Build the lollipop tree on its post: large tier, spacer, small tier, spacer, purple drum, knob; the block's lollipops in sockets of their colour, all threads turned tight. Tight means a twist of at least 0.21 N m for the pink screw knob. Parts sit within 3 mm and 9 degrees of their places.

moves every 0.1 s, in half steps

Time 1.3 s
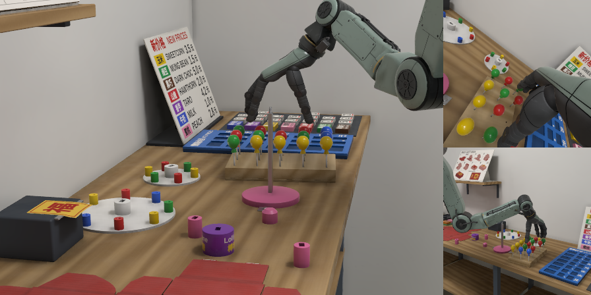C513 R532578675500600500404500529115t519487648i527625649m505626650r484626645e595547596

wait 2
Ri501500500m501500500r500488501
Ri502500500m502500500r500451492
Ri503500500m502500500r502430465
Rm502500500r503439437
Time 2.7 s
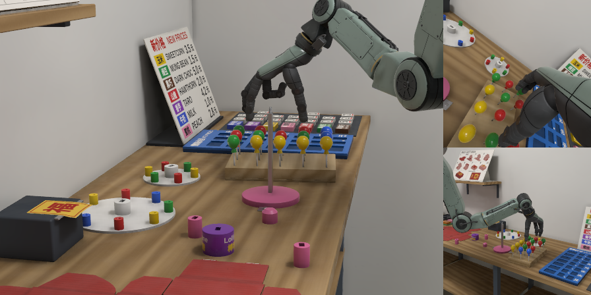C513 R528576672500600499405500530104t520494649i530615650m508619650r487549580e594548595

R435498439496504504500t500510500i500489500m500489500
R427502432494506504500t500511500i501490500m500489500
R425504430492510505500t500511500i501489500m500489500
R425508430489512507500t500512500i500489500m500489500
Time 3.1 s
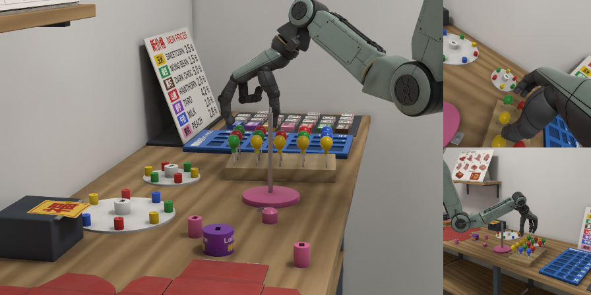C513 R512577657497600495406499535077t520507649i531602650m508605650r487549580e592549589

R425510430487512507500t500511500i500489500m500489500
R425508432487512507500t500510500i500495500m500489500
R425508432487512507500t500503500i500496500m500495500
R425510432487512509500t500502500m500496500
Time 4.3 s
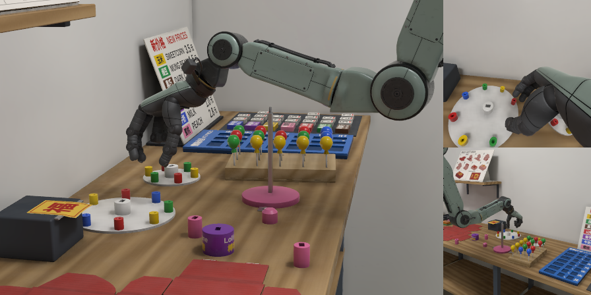C513 R460585610478593471420500560050t520522649i531591650m508591650r487549580e578547579

R436530441494508506500
R446534452
R466536469498502502500
R485530487
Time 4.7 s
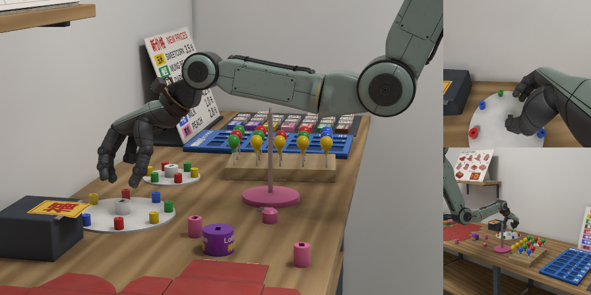C513 R448592599475592469422500563050t520522649i531591650m508591650r487549580e571545577

R496520498
hold
hold
hold
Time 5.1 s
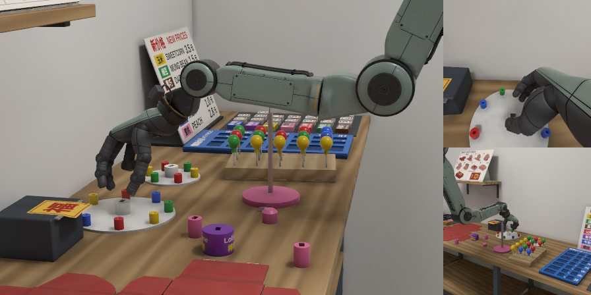C513 R448595598474591469423500563050t520522649i531591650m508591650r487549580e571545577

R500504500t500501500
R502512500t500504500i500496500m500496500
R506522498t500508500i500493500m500493500
R506532498t500510500i500490500m500490500
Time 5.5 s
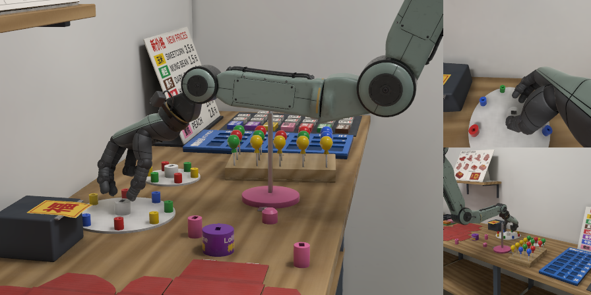C513 R448598598475591469423500563040t520527649i531586650m508586650r487549580e572545577

R502538500t500511500i500489500m500489500
R502532500t500502500i500498500m500499500
R500522500t501512497i499496499m500496498r500500497
R500512500t502521493i499492497m499492496r500500496
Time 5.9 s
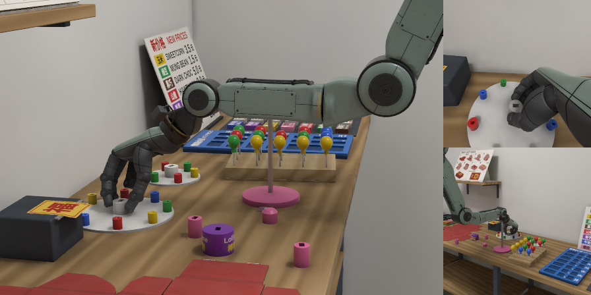C513 R448604598474591469423500563027t520534648i530579650m508580649r487549578e572545577

Rt503529490i498487496m499488495
Rt502527490m499487495r500500496
Rt503529490i498485496m499485495
Rr500500497
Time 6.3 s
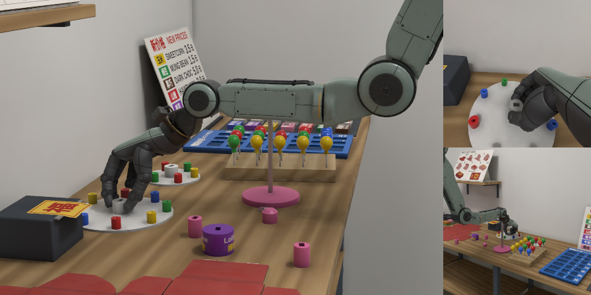C513 R448604598474591469423499563023t520536648i530578649m508579648r487549574e572545577

Rr500500497
Rt502528490i499486496r500501497
Rt502526491i499487496m500488496r500501497
Rt502524492i499488497r500501497
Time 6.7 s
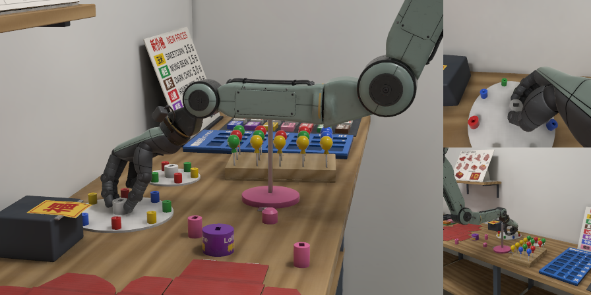C513 R448604598474591469423500563023t520536648i531578649m508578648r487550570e572545577

Rt501523493i498489497m500489497
R500498500t501522493i498490497r500501498
R502492500t501521493m500490497
R500480500t501520494i499491497r499502499
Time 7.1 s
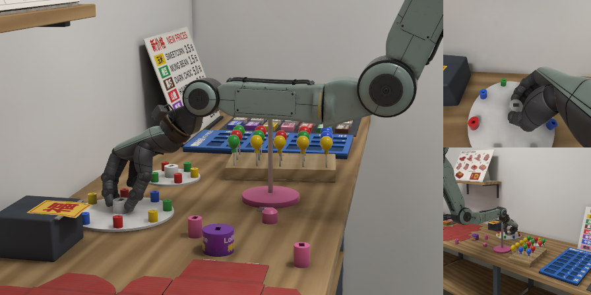C513 R449603598475592469423500563024t520536648i530578650m508579649r487551568e572545577

R500466500
R500460500t502519494
R500466500
R500480500m499490496
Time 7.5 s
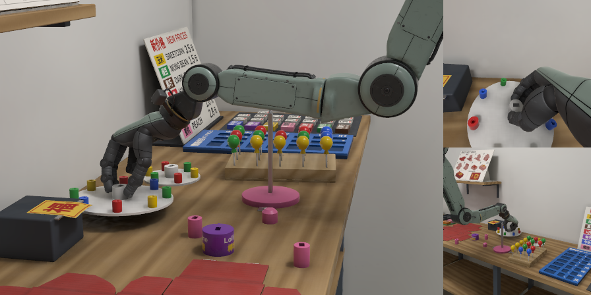C513 R449596598474591469423500563024t520535648i531578649m508579649r486552568e572546577

R500492500
hold
R500498500t502520493
R500494500
R502480500
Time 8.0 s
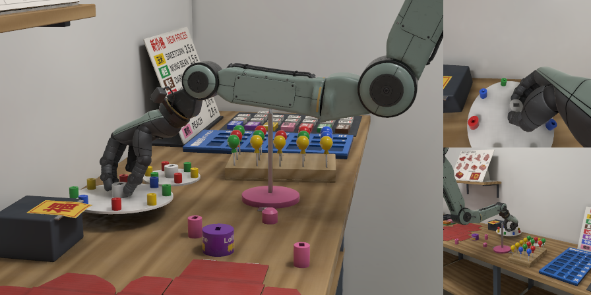C513 R449596598475591469423500563024t520536648i531578649m508579649r486552568e572546577

R508462503t502522493i498489497m500489496
R523442508m500488496
R541428513t502523493
R557422516500498500500
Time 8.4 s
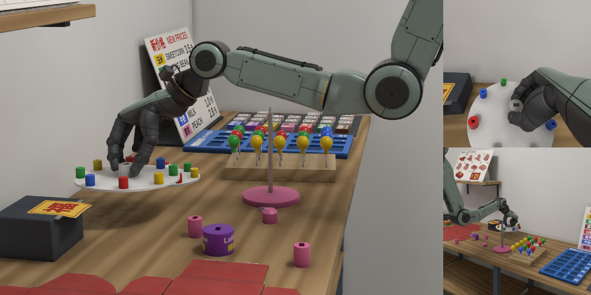C513 R453584600474591469423500563024t520536648i530578649m508579649r486552568e576547576

R569426519500496500500
R574432524498496500500t502521493m500489495
R578436524498496500500
R580440524500496498500
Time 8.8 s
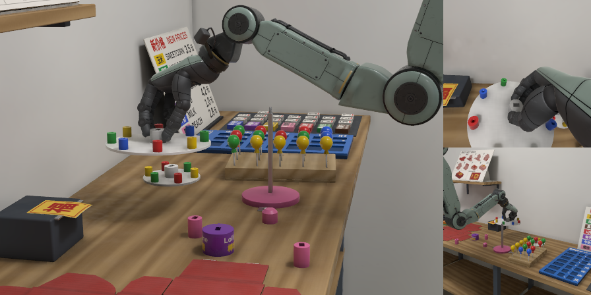C513 R470568604474591468421499562024t520536648i530578649m508578649r486552568e585550576

R584442527500494498500t501520494i499490497m500489496
R586446527
R586448527498496498500
R586450527498494498500
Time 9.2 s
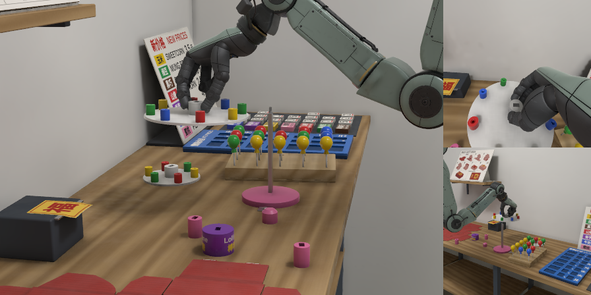C513 R489556610475591467420499559024t520535648i531578649m509579649r486552568e593551576

R588454529500494498500
R590458529
R592462527500496498500
R586476525
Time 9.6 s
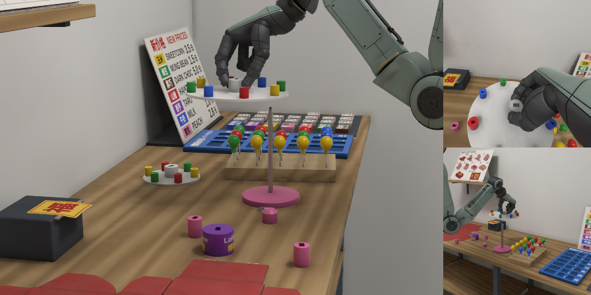C513 R509547616476591467418499557024t520535648i531578649m509579649r486552568e598552576

R578492524
R557516518498498498500
R535534513
R518538505
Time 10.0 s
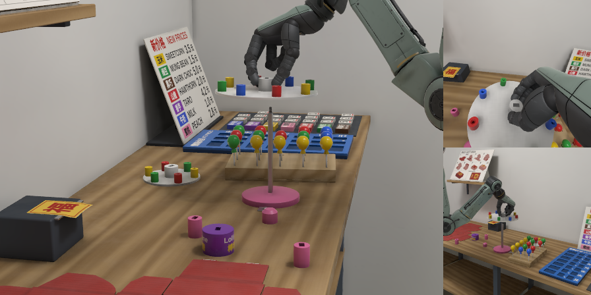C513 R522549620477591466417500556024t520535648i531578649m509579649r486552568e604552572

R506530502
R502516500
hold
hold
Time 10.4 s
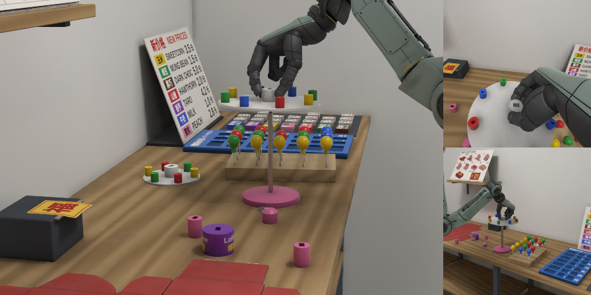C513 R523554620477591466417500556024t520535648i531578649m509579649r486552568e606553570

R500506496504500498500
R503512492508502497500
R502518494506502498500
R502524498
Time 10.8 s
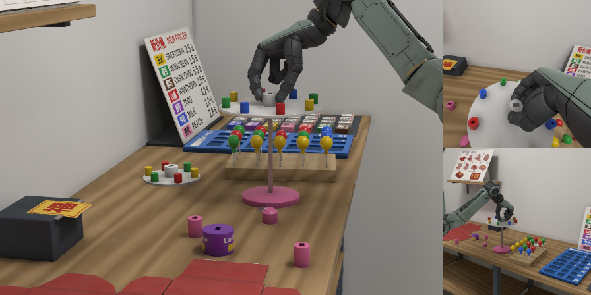C513 R523556619478593470418499557024t520535648i531578649m509579649r486552568e608553567

R502528500
R500534500
R500550500
R500568500
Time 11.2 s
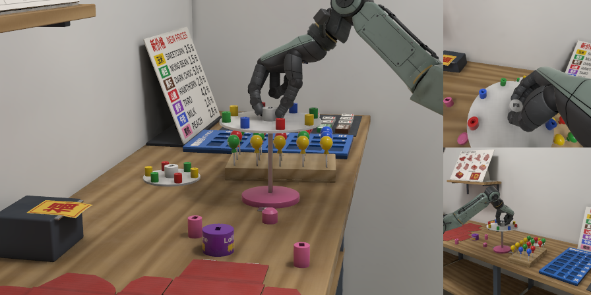C513 R523565619478593470417499557024t520535648i531578649m509578649r486552568e611553563

R500580500
R502584500502502500500t502520494i498491497
R502584500502504500500
R500584500
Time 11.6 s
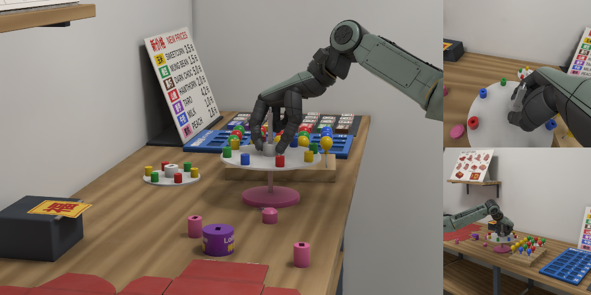C513 R523584619478593470418499557024t520535648i530578649m509578649r486552568e616552557

R500578500
R502570500
R500548500500502500500
R500528500
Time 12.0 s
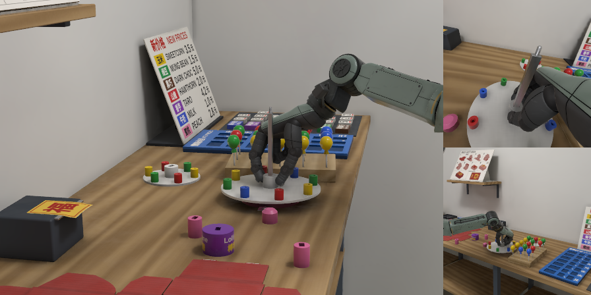C513 R523599619478593470419499558024t520535648i530578649m509578649r486552568e617552555

hold
R502502500t502522493
hold
Ri499490497m499488495
hold
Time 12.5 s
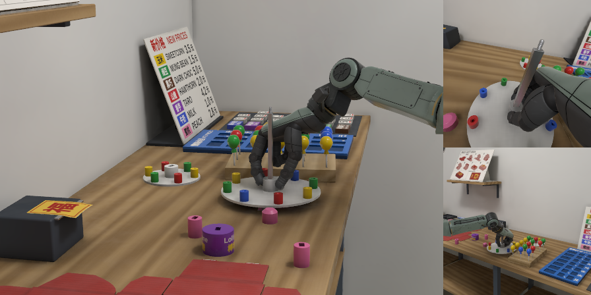C513 R523600619478593470419499558024t521535648i530578649m508578649r486552568e617552555

R500500500500498500500
R500496502500494500500
hold
hold
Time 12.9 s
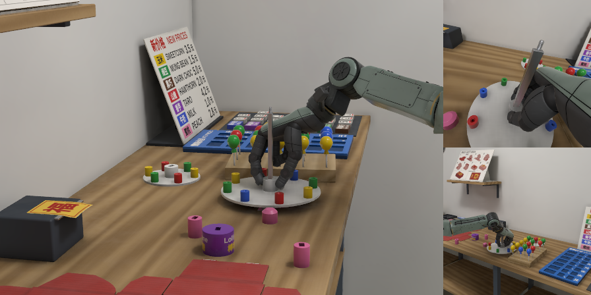C513 R523600619479593470417499556024t521535648i530578649m508578649r486552568e617552556

R502500500
R502502500
R500502502
hold
Rt501523492
hold
R500504500t500517495i499492498m500491497
Rt500506499i500497500m500497499
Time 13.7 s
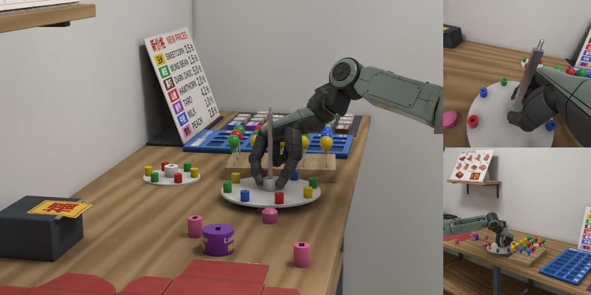C513 R523600619478593470417499556024t521535648i531578649m508578649r486552568e617552556

R500506500t500499500i500501500m500501500
hold
R500504500i500501500m500501500
Rt500499500i500501500
R500500500t500498500i500503500m500504501
R500488500t499492500i500507500m500509501r500498503
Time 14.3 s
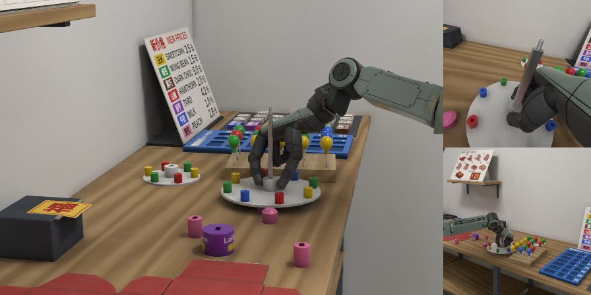C513 R523600619479593470417499556030t521531648i531581649m508581649r486552568e617552556

R500470500t499492500i500507500m500511501r501497507
R500448500m500506501r501497508
R498430498t499498500r500498508
R494414496m500499500
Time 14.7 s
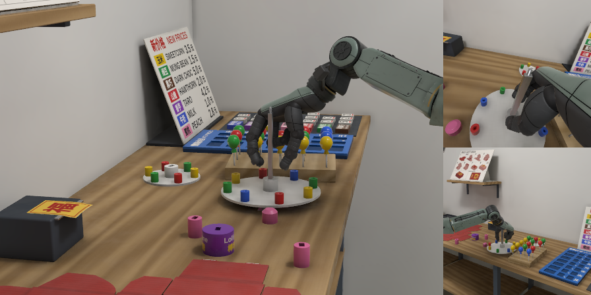C513 R523587619478593470417499556045t520524648i531587649m508589650r486548577e616552557

R488406493498502500500m500499500r500500503
R479408488r500500502
R467418483498502500500
R456444477r500500501
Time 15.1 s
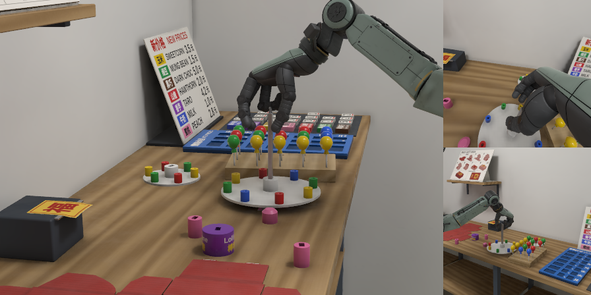C513 R517568616478593470419499558044t520524648i531587649m508588650r486548580e612552562

R446468470498502502500
R437494463
R429516456498502502500
R430530446498504502500
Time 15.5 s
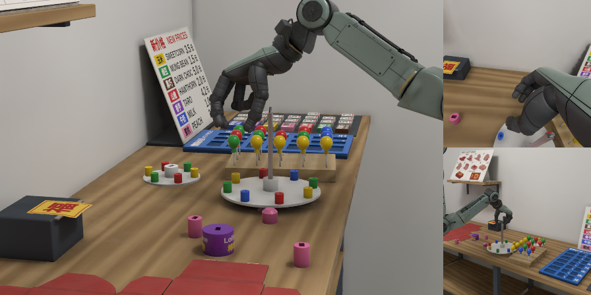C513 R502568607477592469420500559044t520524648i531587649m508588650r486548580e608553567

R435536437
R443538427498502502500
R454538420498504502500
R466538415
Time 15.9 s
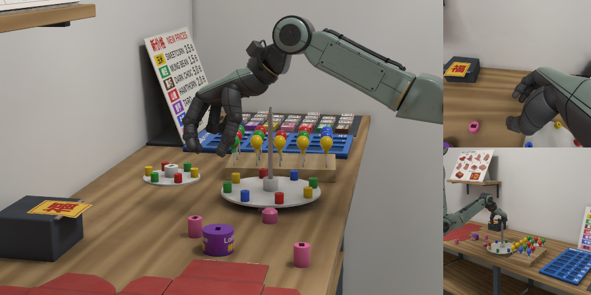C513 R490576590476592469421500561044t520524648i531587649m508588650r486548580e608553567

R477538412500504502500
R483544412
R484550417498502502500
R489554435
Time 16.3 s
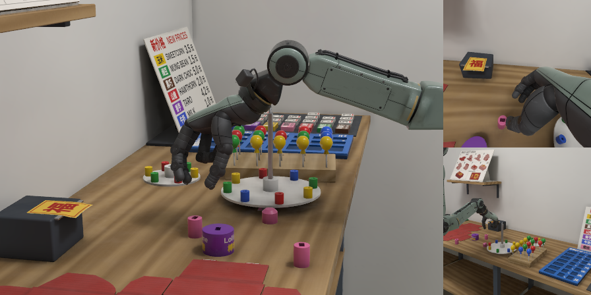C513 R486586572475592469422500563044t520524648i531587649m508588650r486548580e611553566

R493556455498500502500
R496546478
R500532494
R502516500
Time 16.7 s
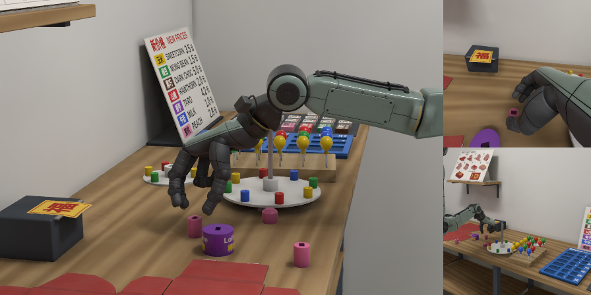C513 R485595567474591469422500563044t520524648i531587649m508588650r486548580e612553566

hold
hold
R500510500t500501500m500499500
R500522502t500504500i500496500m500495500
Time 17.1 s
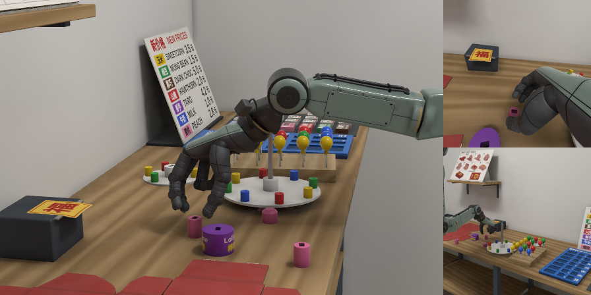C513 R485597567474591469422500563043t520525648i531587649m508587650r486548580e612553566

R500530502500502500500t500508500i500493500m500492500
R500534500t500510500i500490500m500489500
R500528500t500510500i500490500m500494500
R502520500t500504500i500497500m500495500
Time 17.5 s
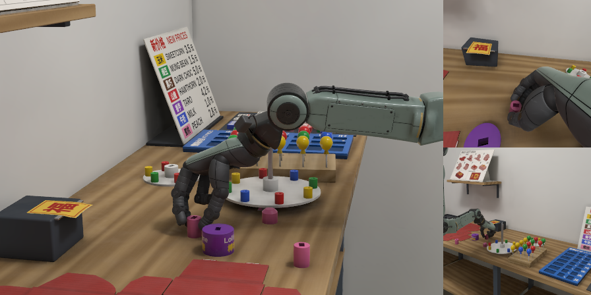C513 R485603567474591469423500564022t520535648i531576650m508577650r486548580e612553566

R500510500t500502500i500496500m500497500
Rt500503499i499499500m500497499
Rt501516495i499492498m499493497r500500497
Rt503527491i498488496m499488495r500500496
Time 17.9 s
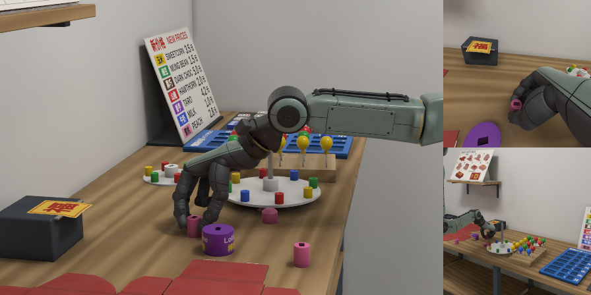C513 R485604567474591469423500564019t520538648i531575649m508575649r486548578e612553566

Rt502525491
Rt501518495i498490497m500490496r500500496
Rt501513496i499492498m500492497
R500498500r500500497
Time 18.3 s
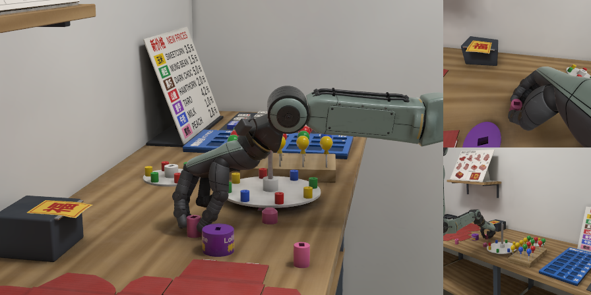C513 R485604567474591469423500564018t520538648i531574650m508575649r486548574e612553566

R500494500t500512497i499493498m500493498r500501497
R500490500t500511497i499494498r500501497
R500478500t500510497m500494498r500501497
R500468500i499495499r500501497
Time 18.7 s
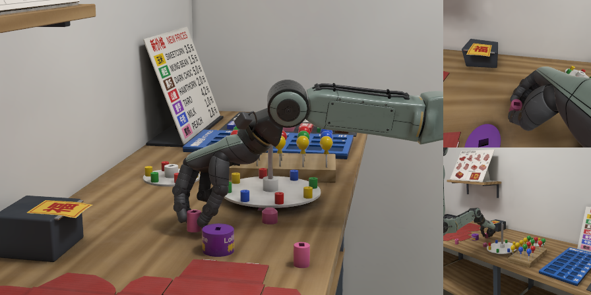C513 R485601567474591469423500564018t520537648i531574649m508575650r486549570e612553566

R500464500t501509498i499496499m500495498
R500468500r500501498
R500482500r500502499
Rt500509498
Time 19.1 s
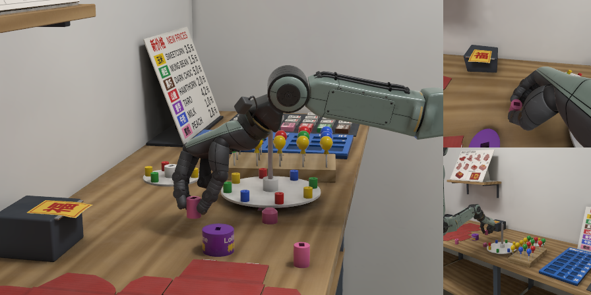C513 R485595567474591469423500564019t520537648i531574650m508575650r486551568e612553566

hold
Rt500508498
R502498502m500496498
R507488511i499497499
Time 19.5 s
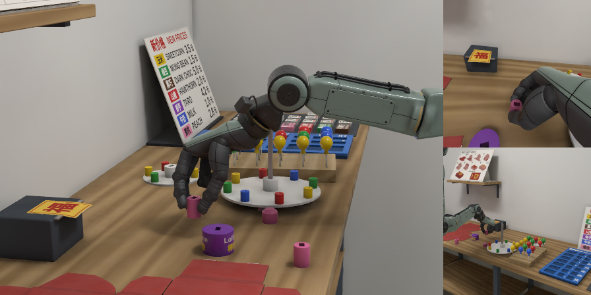C513 R486595568474591469423500564019t520537648i531574650m508575650r486552568e612553566

R514476521
R527460538500498500500
R540448555500496500500
R545442566500494500500t500510497i500495498m500495498
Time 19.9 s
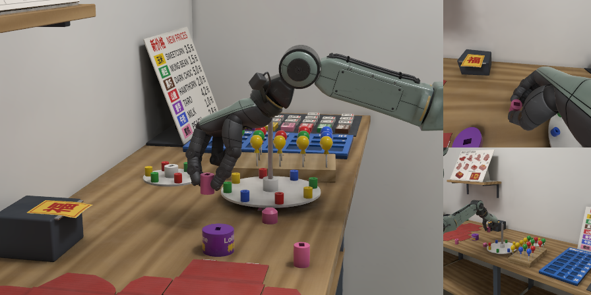C513 R493585578474591468422500562019t520537648i530574650m508575649r486552568e616552565

R547440568500492498500t500511497m499494498
R547438568500492498500t501513496i499494498m499493497
R547438570500492500500t501515496i499493498m499492497
R549438570500490500500m500492497
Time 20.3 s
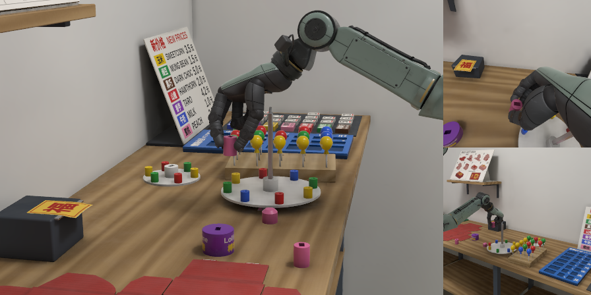C513 R504571593476591466418500557018t519538648i531574649m507575649r486552568e617552563

R549438570500490498500t501516495i499492498m500491497
R547440570500492498500
R547440572500492498500
R547442572500494498500t501515496m500492497
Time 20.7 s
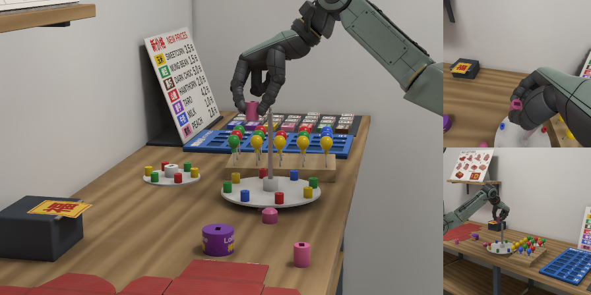C513 R515558608478591465414500552018t519538648i531574649m508575650r486552568e610553565

R545448568500494498500t501514496i499493498
R538464555t501513496
R529482542i499494498m500493497
R516502523t501512497
